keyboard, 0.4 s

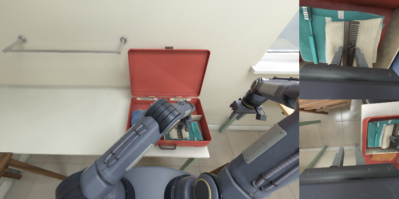R 450 569 348, 0 100 0, -100 0 0, 26. L 198 767 394, 0 100 0, -100 0 0, 31. Base. Head 0 50. Camera 821, 0 77 64, 100 0 0

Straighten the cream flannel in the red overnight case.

L> r3 x6
